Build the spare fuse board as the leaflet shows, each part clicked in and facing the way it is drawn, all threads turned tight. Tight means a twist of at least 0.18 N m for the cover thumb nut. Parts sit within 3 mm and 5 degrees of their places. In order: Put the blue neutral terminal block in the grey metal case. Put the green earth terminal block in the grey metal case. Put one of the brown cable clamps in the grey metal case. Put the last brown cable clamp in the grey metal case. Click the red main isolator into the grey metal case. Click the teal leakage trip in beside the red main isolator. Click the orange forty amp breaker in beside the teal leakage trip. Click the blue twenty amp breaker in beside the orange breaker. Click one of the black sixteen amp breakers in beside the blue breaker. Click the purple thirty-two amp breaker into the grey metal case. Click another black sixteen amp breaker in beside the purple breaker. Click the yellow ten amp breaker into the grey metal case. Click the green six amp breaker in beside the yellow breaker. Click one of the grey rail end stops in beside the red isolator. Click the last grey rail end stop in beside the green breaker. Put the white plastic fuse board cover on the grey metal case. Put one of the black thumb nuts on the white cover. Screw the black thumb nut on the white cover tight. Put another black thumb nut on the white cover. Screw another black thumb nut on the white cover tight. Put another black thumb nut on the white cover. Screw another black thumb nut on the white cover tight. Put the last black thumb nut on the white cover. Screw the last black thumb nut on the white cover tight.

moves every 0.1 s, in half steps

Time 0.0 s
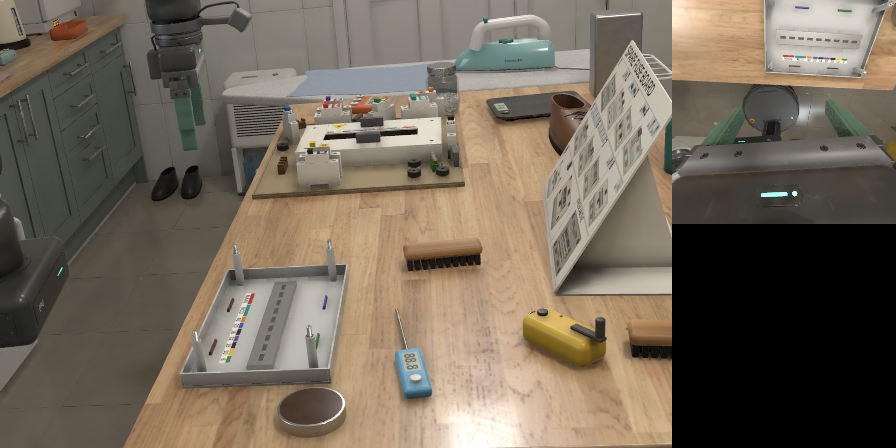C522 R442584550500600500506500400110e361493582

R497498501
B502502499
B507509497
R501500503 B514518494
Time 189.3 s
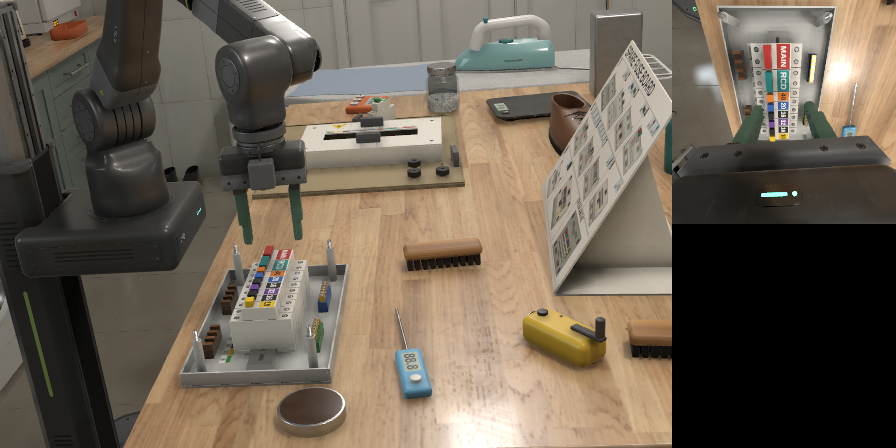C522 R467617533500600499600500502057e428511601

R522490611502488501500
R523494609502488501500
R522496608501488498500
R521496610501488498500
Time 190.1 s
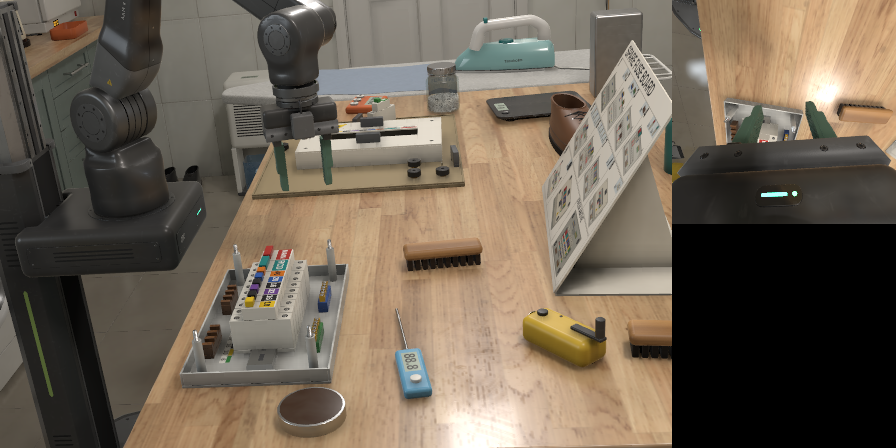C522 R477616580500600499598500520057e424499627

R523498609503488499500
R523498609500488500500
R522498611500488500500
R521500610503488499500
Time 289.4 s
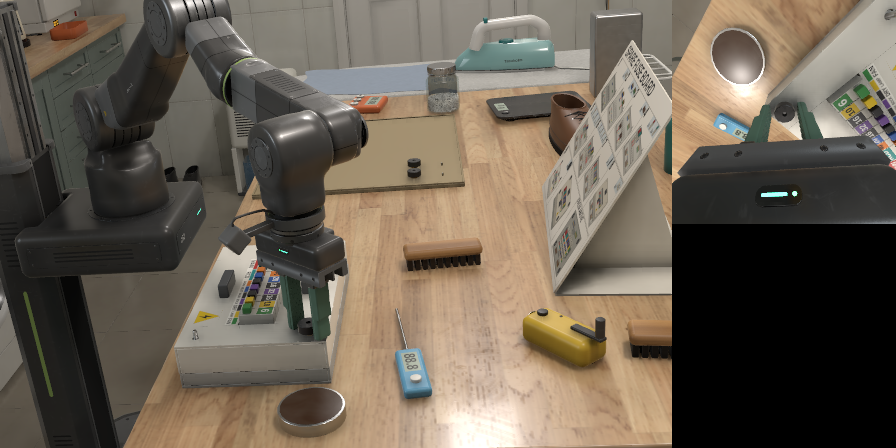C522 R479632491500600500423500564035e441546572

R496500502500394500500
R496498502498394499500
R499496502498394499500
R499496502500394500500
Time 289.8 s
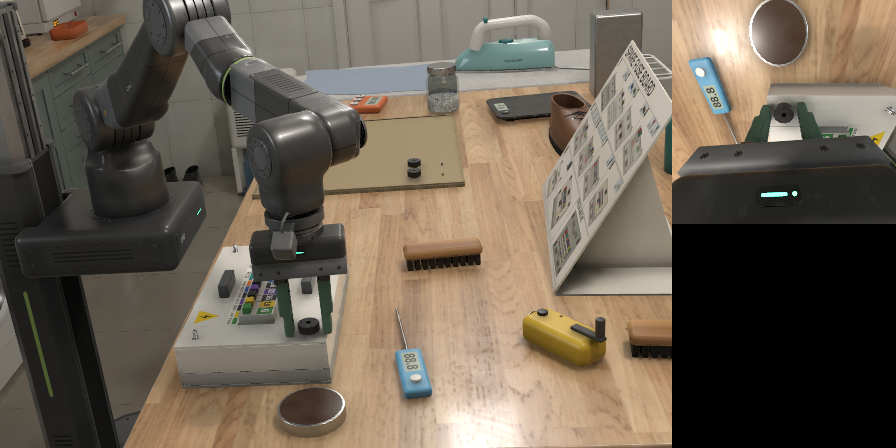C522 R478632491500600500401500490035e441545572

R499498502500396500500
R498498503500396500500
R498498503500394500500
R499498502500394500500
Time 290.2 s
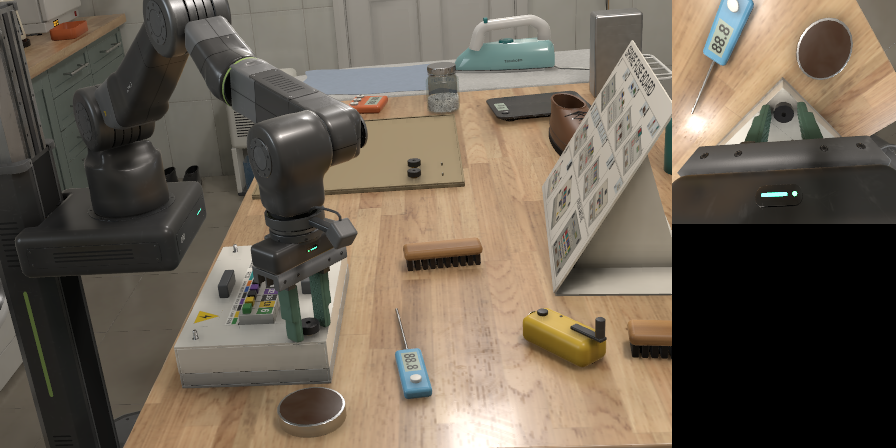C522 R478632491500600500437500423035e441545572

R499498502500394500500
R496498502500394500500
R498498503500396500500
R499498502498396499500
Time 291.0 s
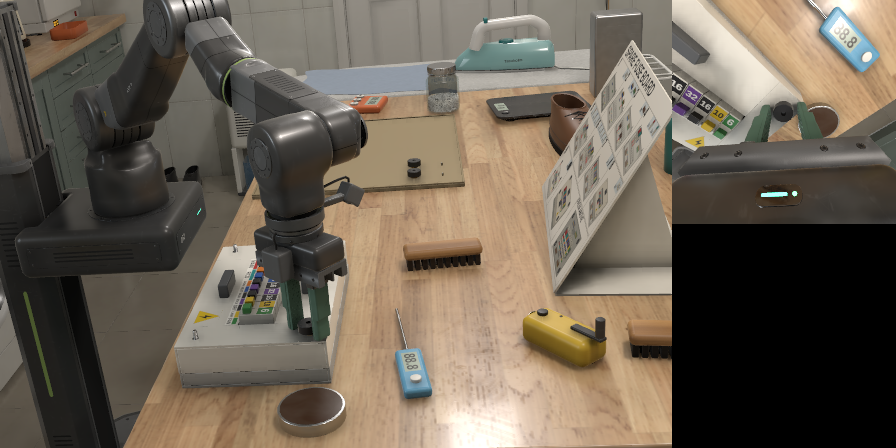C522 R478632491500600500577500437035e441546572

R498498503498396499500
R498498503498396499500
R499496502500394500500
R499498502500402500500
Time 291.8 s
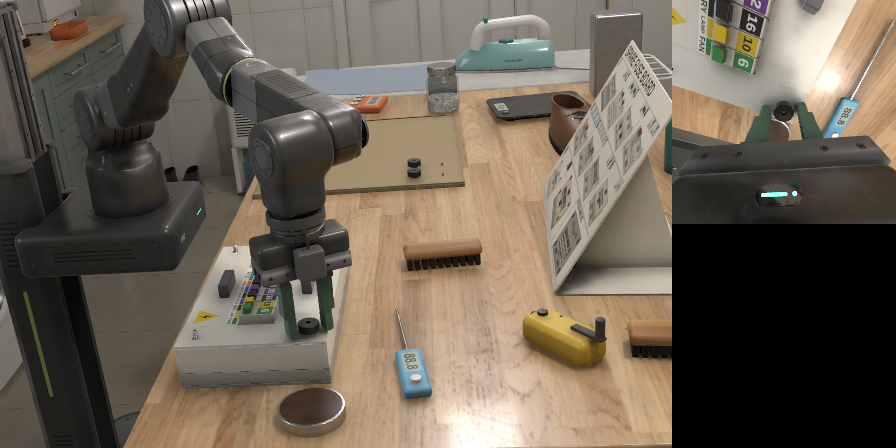C522 R479632491500600500593500537035e441546572

hold
hold
R499498502498500499494
hold
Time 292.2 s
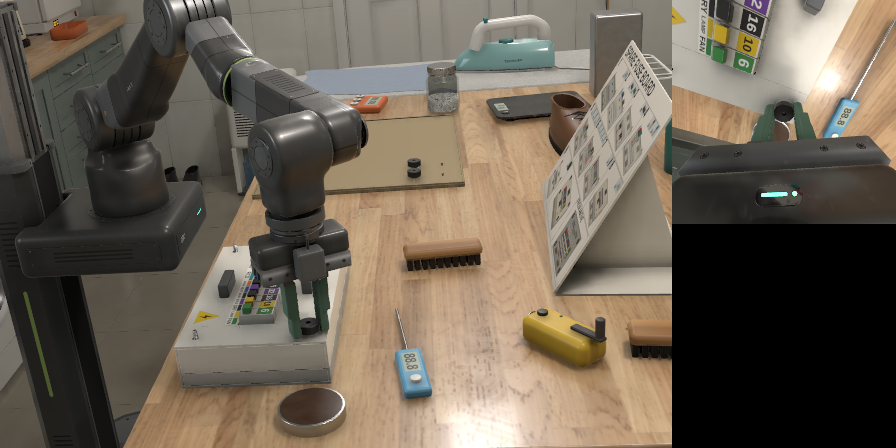C522 R478632491500600500593500537024e441546572

R499498502500500500494
hold
hold
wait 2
R499498502500546500500
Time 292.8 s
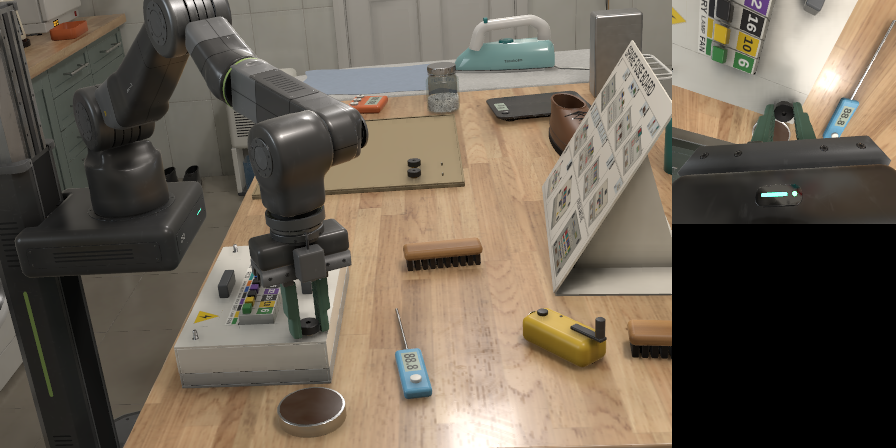C522 R478632491500600500594500533024e441546572

R499498502500590500500
R499498502500608500500
R499498502500610500500
R499498502500610500500
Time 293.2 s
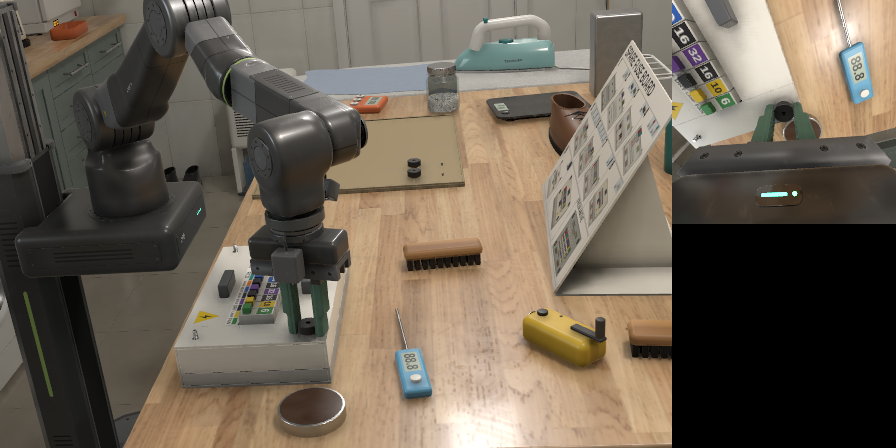C522 R478632491500600500590500456024e441546572

R499498502500608500500
R499498502500608500500
R499498502500610500500
R499498502500610500500
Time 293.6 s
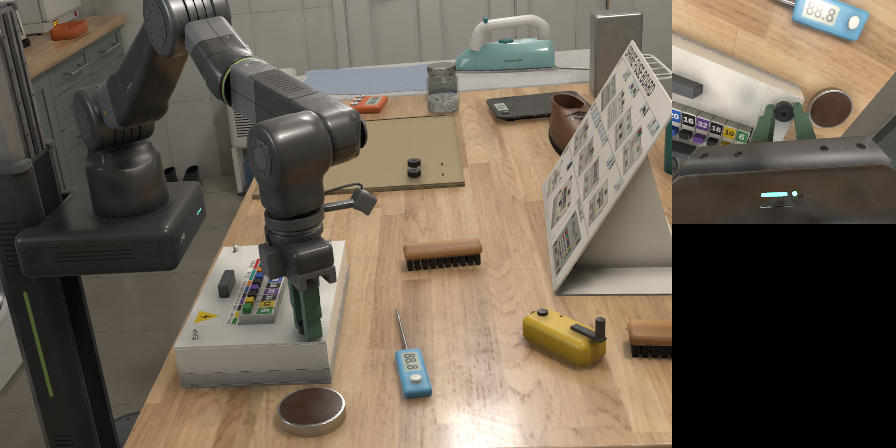C522 R478632491500600500530500405024e441546572

R500498500500610500500
R500498500500608500500
R500498500500608500500
R500498500500610500500
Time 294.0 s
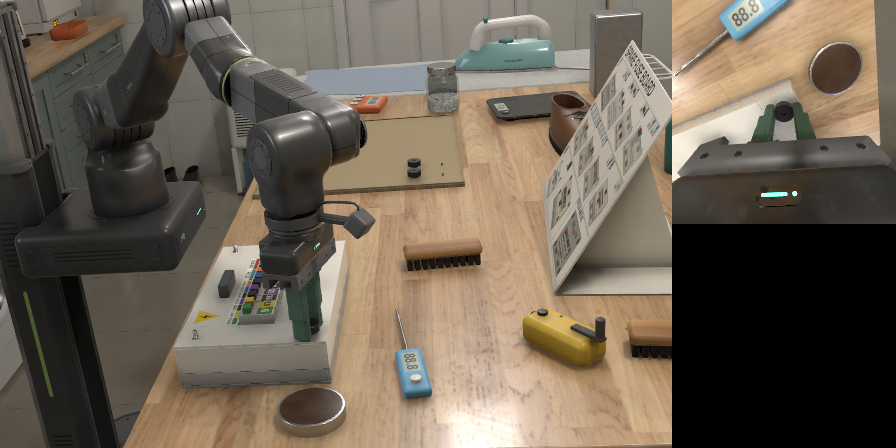C522 R478632492500600500452500412024e441546572

R500498500500610500500
R500498500500610500500
R500498500500610500500
R500498500500610500500
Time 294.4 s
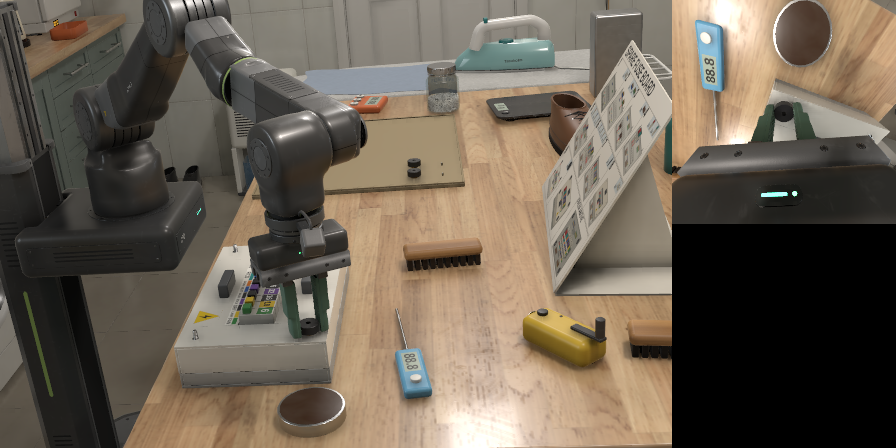C522 R478632492500600500403500474024e441545572

R498498499500610500500
R498498499500610500500
R498498499498604499500
R499498502498568499500
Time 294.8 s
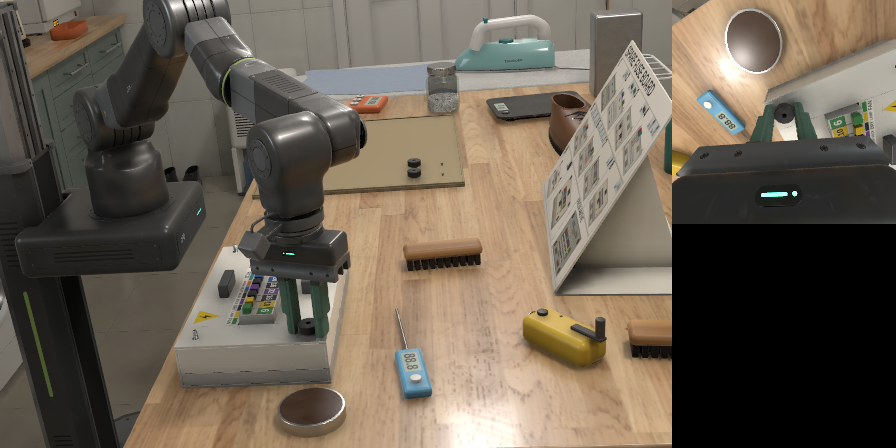C522 R478632491500600500411500545026e441546572

R500496504500528500494
hold
R499498502
hold
hold
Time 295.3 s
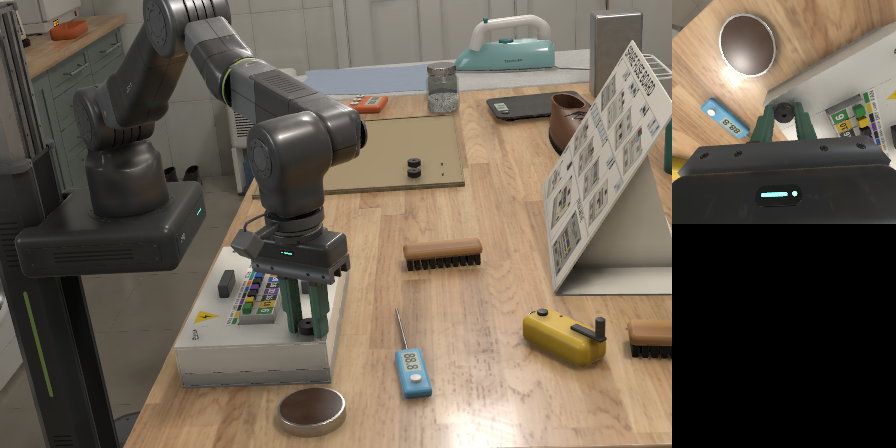C522 R478632491500600500414500550026e441546572

hold
R499498502500502500510
hold
hold
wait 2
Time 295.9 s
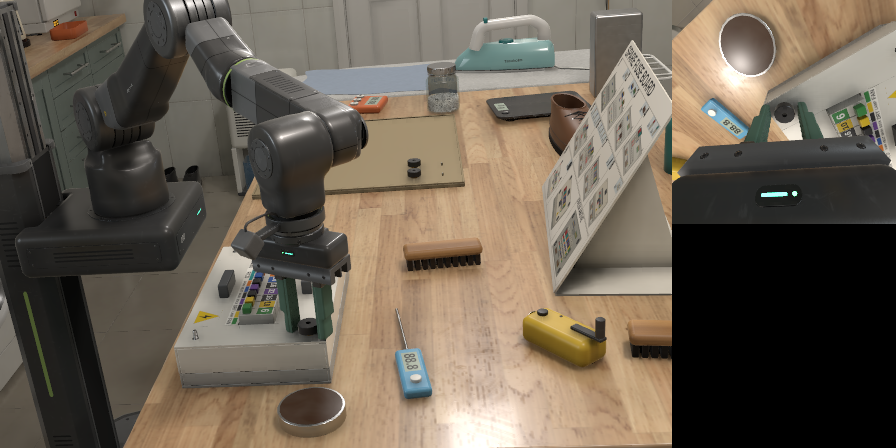C522 R478632491500600500414500551036e441546572

hold
R499480502
R498462503
R499446509498498499500
R503444518500494500503
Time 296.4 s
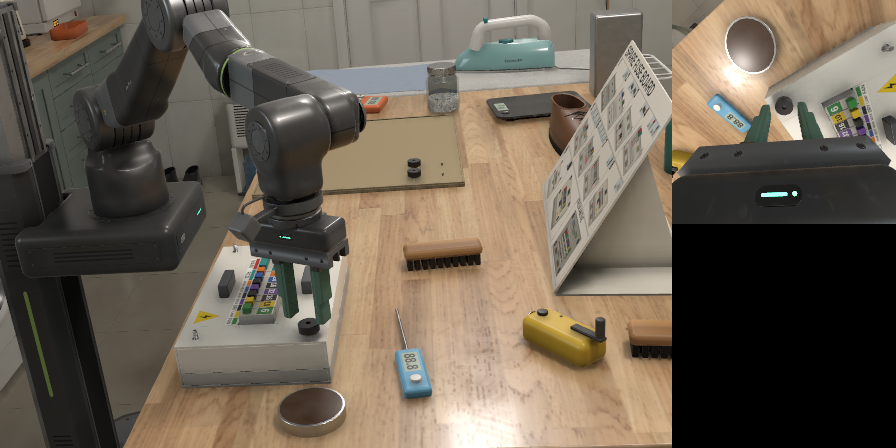C522 R478626492500600500414500551036e441543573

R511450547500486500500
R519464578500476500500
R525472603500470500500
R526482609500466500500
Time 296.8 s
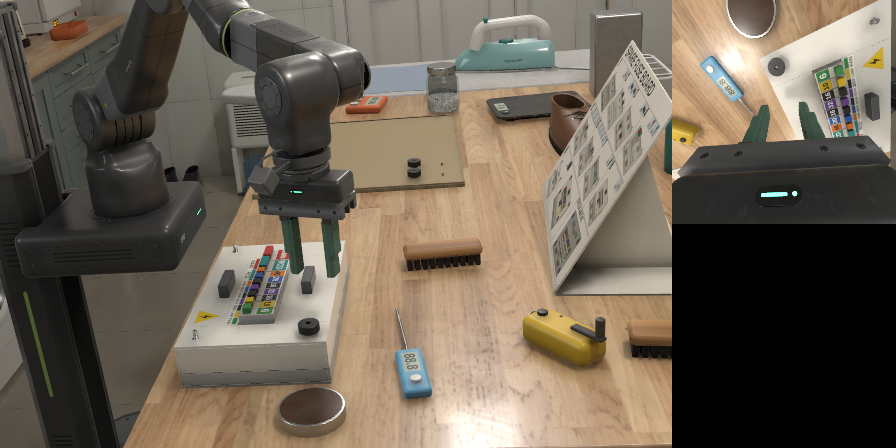C522 R482618506500600500407500536039e440530584

R526488609500466500500
R526492609500466500500
R527494611500466500500
R527496611500466500500
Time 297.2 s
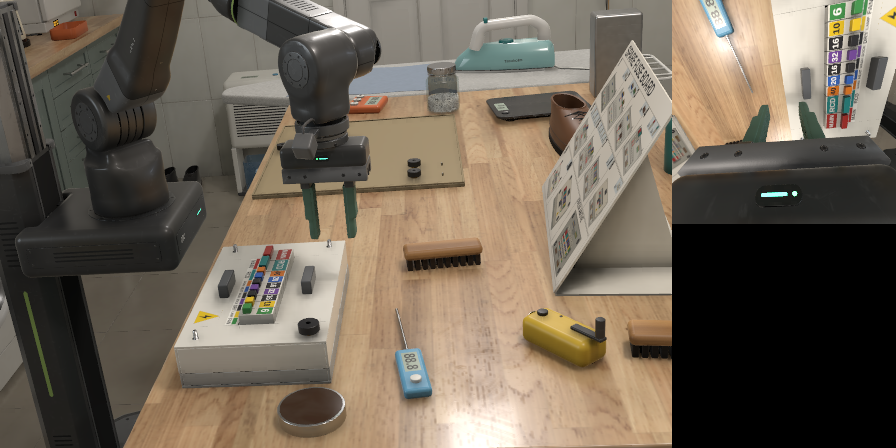C522 R488616530500600500401500511039e440518599

R526496609500466500500
R526496609502466501500
R527498611502466501500
R527498611501466498500
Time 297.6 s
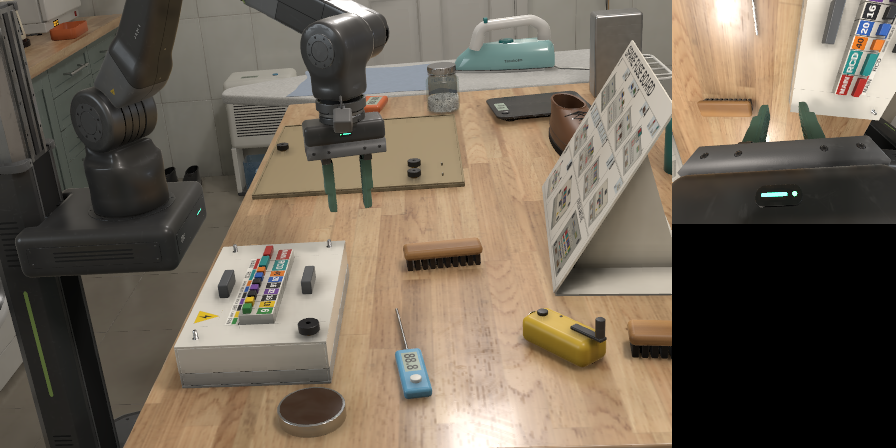C522 R494616553499600500401499486039e439511612

R525498610501466498500
R526498609500466500500
R528498610500466500500
R528498610502468501500
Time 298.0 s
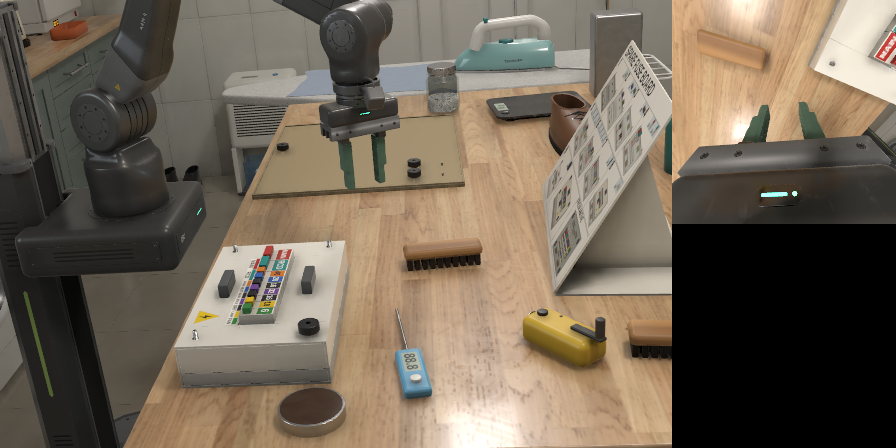C522 R500616577500600499408500461039e439506625

R526498609503466499500
R525498610501466498500
R525498610500466500500
R528498610500466500500
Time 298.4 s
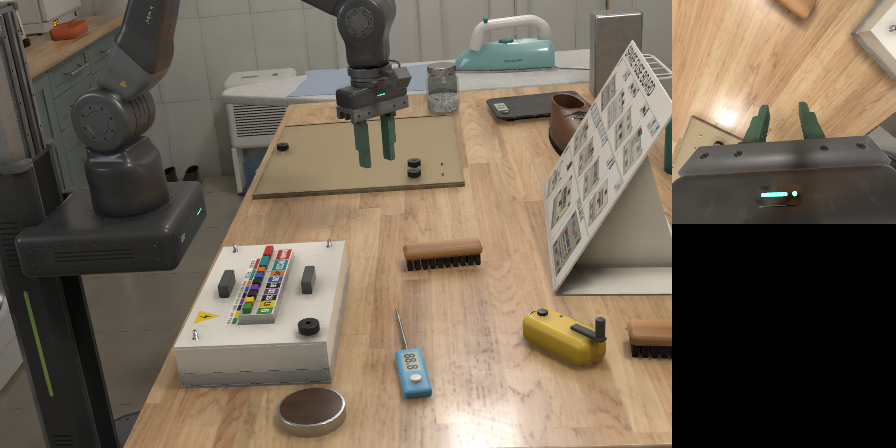C522 R506616601500600500421500439039e439504636

R528500610500466500500
R526498609501466498500
R526498609503466499500
R526500609502466501500
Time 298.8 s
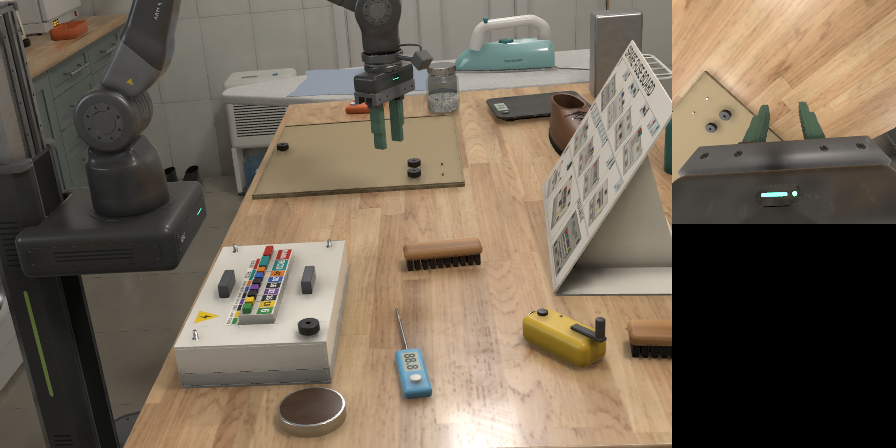C522 R512616624500600500439500421039e439503646

R526504609500468500500
R526506609501466498500
R524510608501466498500
R526516606502466501500
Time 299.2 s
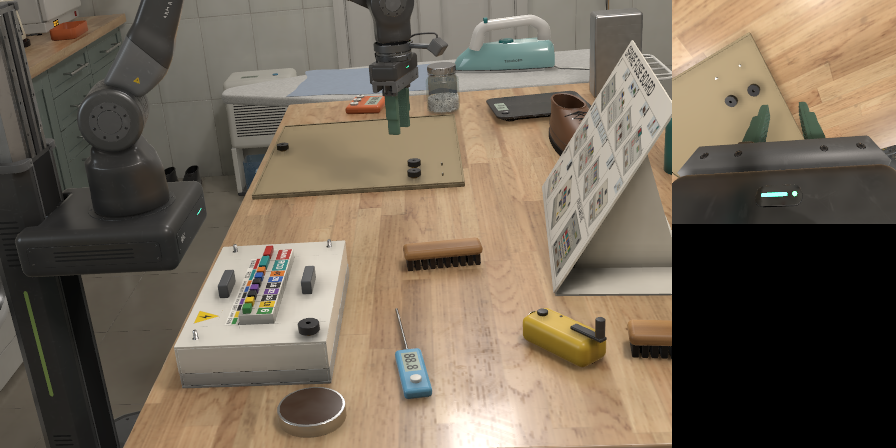C522 R518617648500600499461500408039e442505656

R527524604502468501500
R524534600501470498500
R522550589501472498500
R518562573501476498500
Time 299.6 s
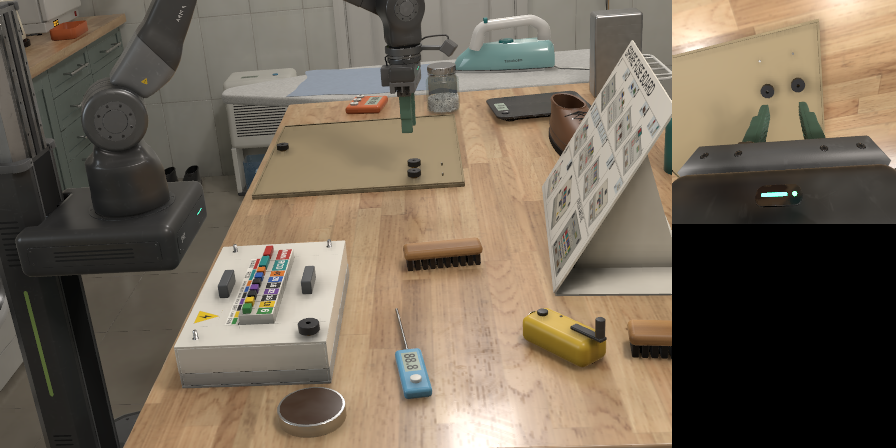C522 R523625669500600500483500401039e449511666

R511558542500486500500
R501542517
R499520502503498499500
hold
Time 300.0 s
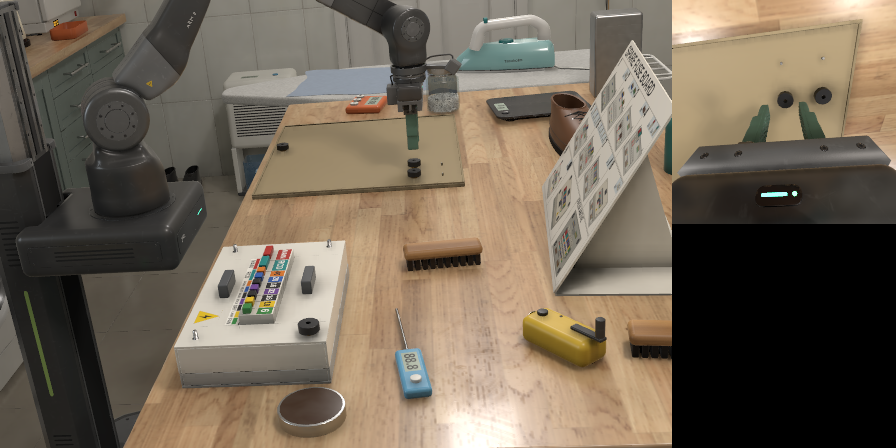C522 R525635675500600500490500400039e454516670

hold
hold
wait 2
R498500496
hold
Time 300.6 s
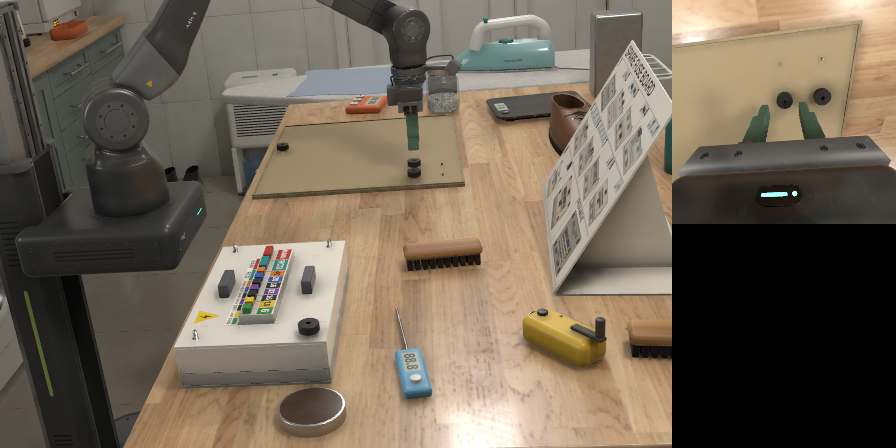C522 R525635675500600500490500400039e454516670

hold
hold
R497508498
R494522498
R496536500
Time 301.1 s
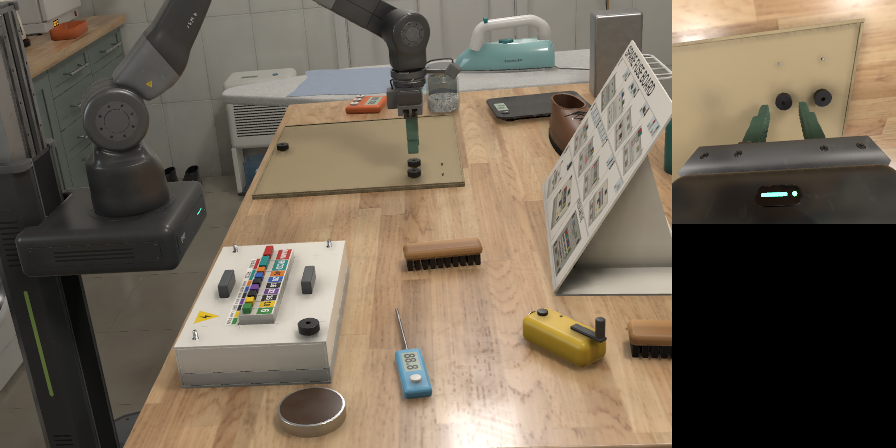C522 R525637675500600500490500400039e455517670

R497540501
R498534499
R497524498
R498510499
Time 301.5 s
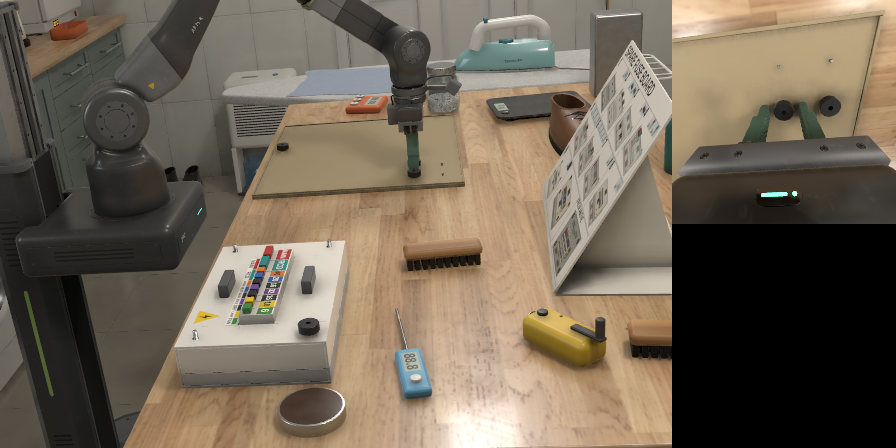C522 R524645675500600500490500400039e459520672

R498502499
hold
R498500499500502500461
hold
R498498499
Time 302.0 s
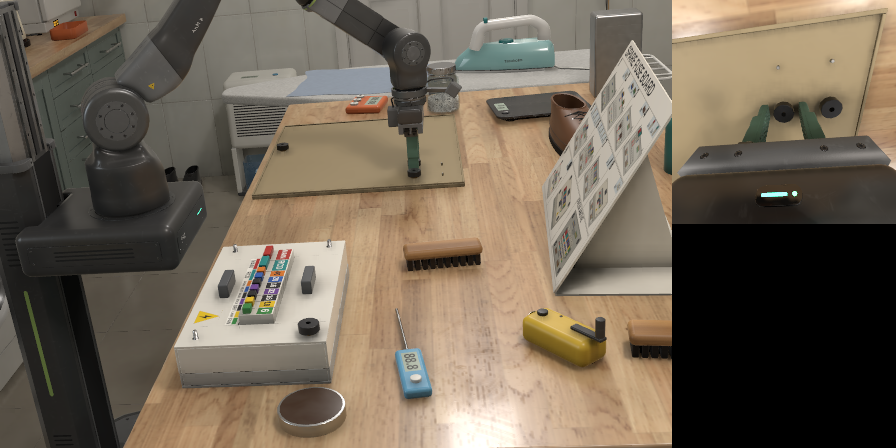C522 R524646675500600500489500401039e459521672

hold
hold
hold
hold
hold
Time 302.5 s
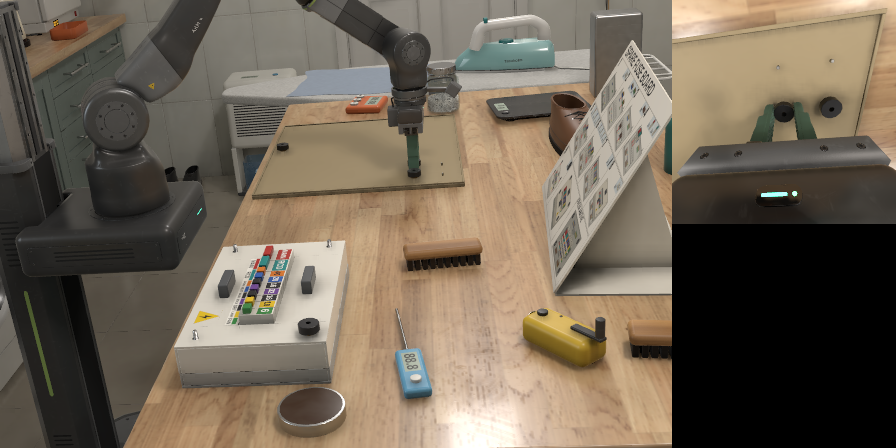C522 R524646675500600500489500401025e459521672

R498482499
R497464498
R495436492498498499500
R492414483500494500500
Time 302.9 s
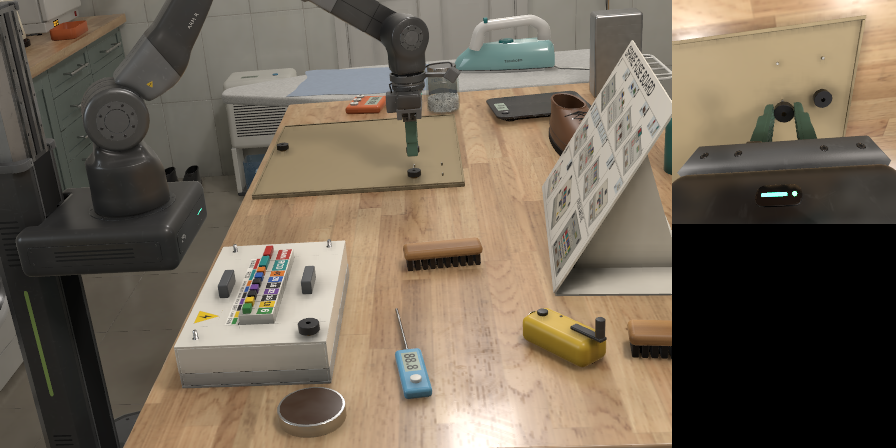C522 R524636674500600500490500400025e456517670

R481410462500488500500
R470420439500482500500
R462436422500478500500
R457452411500474500500
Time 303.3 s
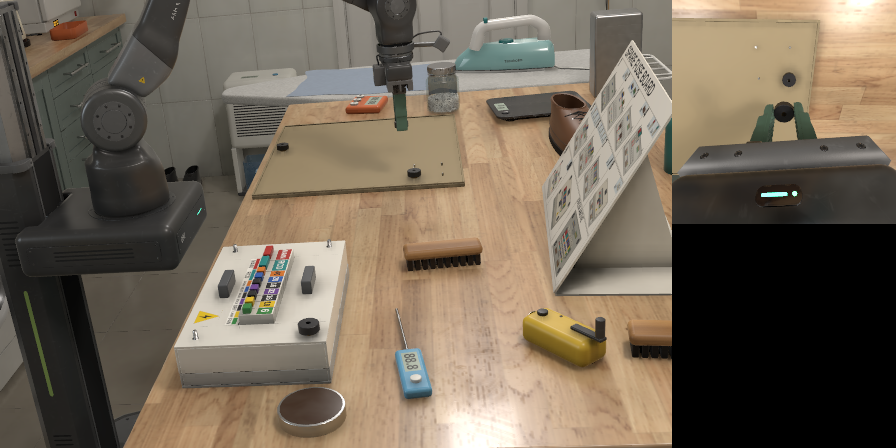C522 R518620660500600500505500400025e444507662

R455466406499472502500
R454476405499472502500
R453484402500470500500
R453488402498470499500
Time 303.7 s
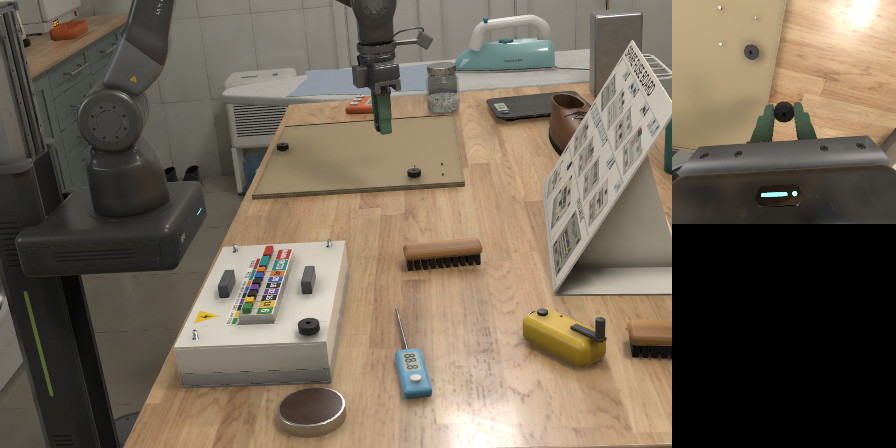C522 R508616639500600501526501404025e436502653

R451492401498470499500
R453494402499470502500
R453496402499472502500
R453500402497472501500
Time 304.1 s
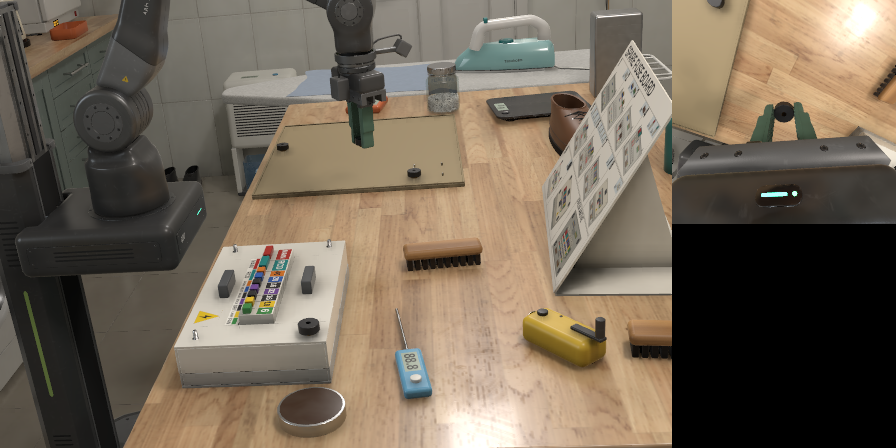C522 R499615618500600501546501411025e431499644

R453500402498470499500
R450498403500470500500
R450498403500470500500
R453498402498470499500
